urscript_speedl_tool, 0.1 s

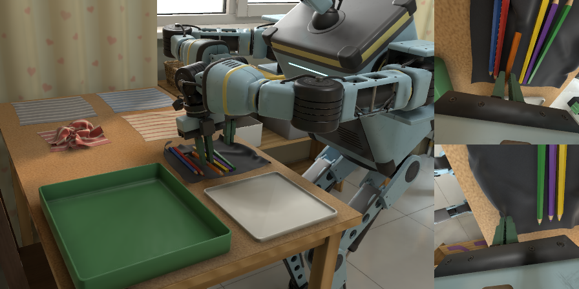R 58 489 1167, 1 100 -1, -86 0 -52, 2. L -4 470 990, 18 98 -3, 87 -14 46, 10. Base. Camera 506, 2 40 92, 100 -5 0

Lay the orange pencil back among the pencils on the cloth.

speedl(in_tool([0.000, 0.000, 0.000, 0.00, 0.00, 0.00]), a=5) # right
rq_move(243) # right
speedl(in_tool([-0.005, 0.004, -0.021, -0.01, 0.12, 0.02]), a=5) # left
rq_move(238) # left
set_base([0.000, 0.000, 0.00])
